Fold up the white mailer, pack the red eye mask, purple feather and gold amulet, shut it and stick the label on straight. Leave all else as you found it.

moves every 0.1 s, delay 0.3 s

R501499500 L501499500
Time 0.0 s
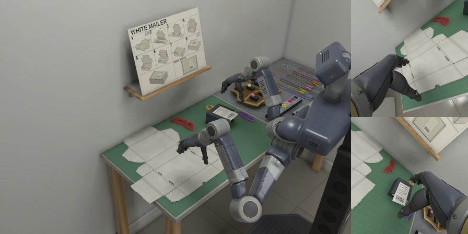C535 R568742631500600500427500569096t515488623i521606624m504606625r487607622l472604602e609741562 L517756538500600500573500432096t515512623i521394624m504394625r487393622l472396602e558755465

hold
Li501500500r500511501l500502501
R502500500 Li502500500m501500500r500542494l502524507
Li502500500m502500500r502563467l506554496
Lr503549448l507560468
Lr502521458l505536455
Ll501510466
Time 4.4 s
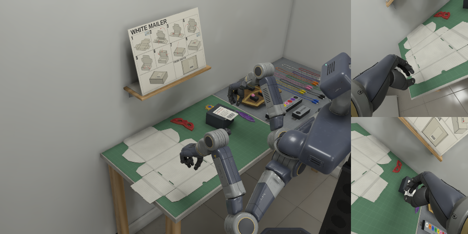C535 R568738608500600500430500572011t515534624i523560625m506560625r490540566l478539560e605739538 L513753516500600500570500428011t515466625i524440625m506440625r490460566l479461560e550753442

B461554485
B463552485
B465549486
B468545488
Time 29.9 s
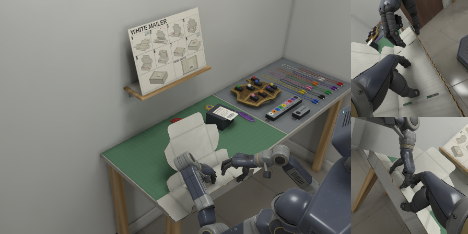C535 R556781534464593512412463530056t516510625i523580626m506580625r490540566l479539559e649797503 L529794530500600502425501433078t515500624i524407626m506406625r490460566l478461560e530775450

R493509510
R496507506t497510499
R497506505
hold
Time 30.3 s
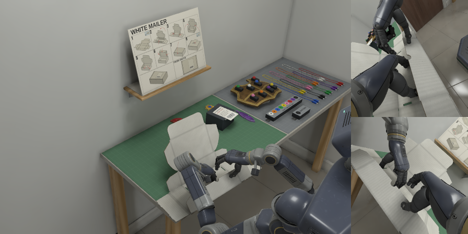C535 R550783542467593516416463540053t516512624i523580626m506580625r490540566l479539559e645795505 L529794530500600502425501433078t515500624i524407626m506406625r490460566l478461560e530775450

Lt501495501
Rt496511499 Lm502499501
hold
hold
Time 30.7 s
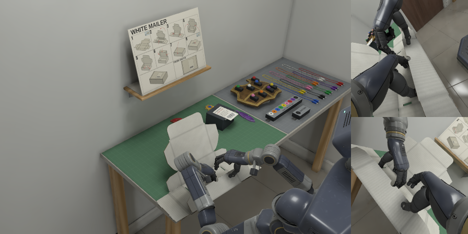C535 R550784542467593516416463541053t516512624i523580626m506580625r490540566l479539559e645795505 L529794530499600503426501433078t515500624i524407626m505406626r490460566l478461560e530775450

Lm501501500l500500499
Rt496512499 Lt500491501i500503501m501504500r500499498l501500498
Lt501486501i500506501m500507500r500500497l501500497
Lr500500497
R499504502 Lt501484500i500506500r500500497l501500497
R503497495501497501500 Lr500500497
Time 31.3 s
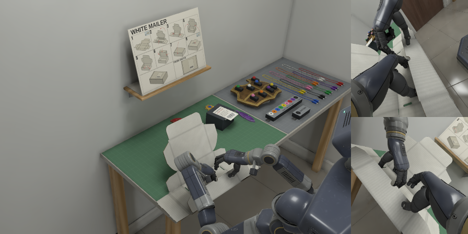C535 R550784543467593516416464541052t515514624i523580626m506580625r490540566l479539559e645795505 L528794530499600502426501433078t515500625i523407626m506407625r490460565l479461559e530774450

R509491487500494501500t497508499 Lt501486501r500500497l500500498
R513491481500491501500 Lt501489501i500504500m501503500r500500497l500500498
R516495477500490500500t500501500 Lt501491501i500503500m500501500l500500498
R518502474500490500500t501499500 Lt500493500i500502500r499499498l500499498
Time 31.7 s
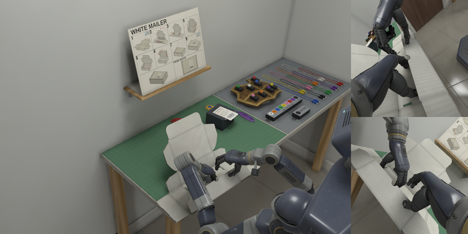C535 R551782541466593515416463539046t513519624i523580626m506580625r490540566l479539559e645795505 L529794530500600502426501433076t515500624i523408626m506409625r490460561l479461555e530774450

R517507475500491500500t502497500 Lt500494500i500501500m500499500r499498500l500499500
R511505485t502494501 Lt500495501m500499501l500499501
R504502495t502494501 Lt500496501i500500501r500500502l500500502
Lt500497501r500500503l500500502
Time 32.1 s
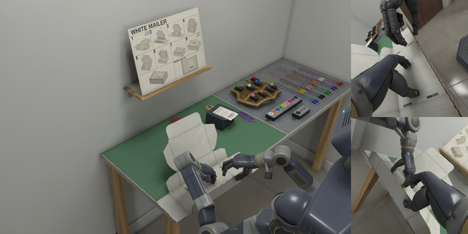C535 R558781530464593510411462526045t512521624i523580626m506580625r490540566l479539559e651797502 L529794530500600502425501433077t515501624i523408625m506409624r490460558l479460553e530774450

Rt501497500 Lm501498501l501501503
Li500499499r500500503
R501501503499501500500 Lt500498500
R514504516494505498500 Ll500500501
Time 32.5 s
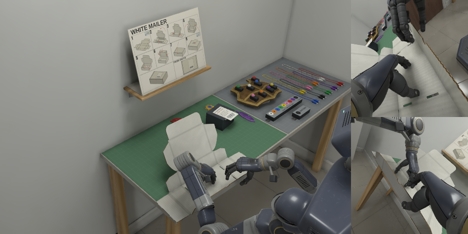C535 R560782527464593510410463524051t515515625i523580626m506580625r490540566l479539559e654798499 L528794530500600502425501433077t515500624i523408626m506409625r490459561l478460555e530774450

R528507531488510496500 Lr500500501l500500501
R534509537485513495500 Lm500498501
R533509537486512495500
R521504533490508496500
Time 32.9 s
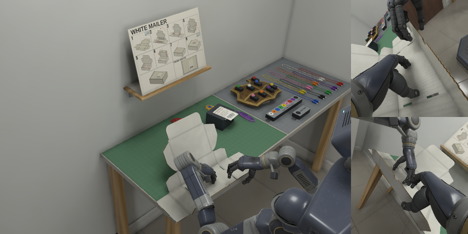C535 R565783532466594505411466531052t515513624i523580626m506580625r490540566l479539559e655798499 L529794530500600502426501433077t515501624i523408625m506409625r490459563l479461557e530774450

R507498528495505498500
R493495523498502499500 Lr500501501
R482495518 Ll500500501
R476494511
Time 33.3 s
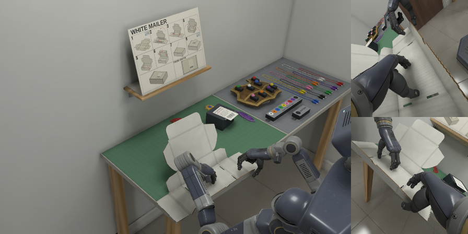C535 R577786546471595493416478550052t515513624i523580626m506580625r490540566l479539559e654798501 L529794530500600502425501433077t515501624i523408625m506409624r490459564l479461558e530774450

R474494503
R475495495t501502500
R476496488500500499500t501503500
R478497483500501495500t502503500
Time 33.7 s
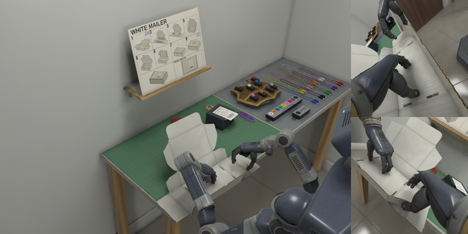C535 R569783553472596492416479551054t514511624i523580626m506580625r490540566l479539559e647795509 L529795530500600502425501433077t515501624i523408625m506409624r490460565l478461559e530774450

R480500480499501491500
R484503481498500484500
R488506482497500479500t503502500
R493505484497501481500
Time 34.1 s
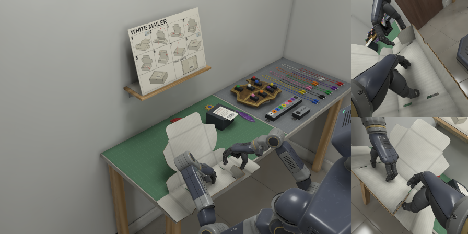C535 R560781548477597492416484551052t514513624i523580626m506580625r490540566l479539559e641792512 L529795530500600502425501433077t515501624i523408625m506409624r490460565l478461559e530774450

R498504488498500489500
R502499503501500505500
R505495519503500519500t502499500
R512494528503500522500
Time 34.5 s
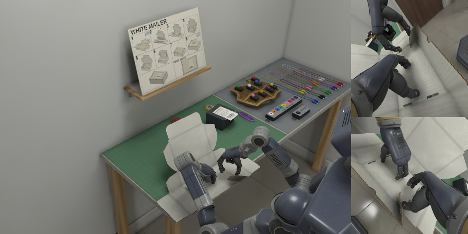C535 R556783540503599487415509552050t515515624i523580626m506580625r490540566l479539559e630785517 L528795530500600502425501433077t515501624i523408625m506409624r490460565l478461559e530774450

R519495530502499519500t501499500
R523497533502499511500t499499500
R524499536502499504500
R515501540501496500500
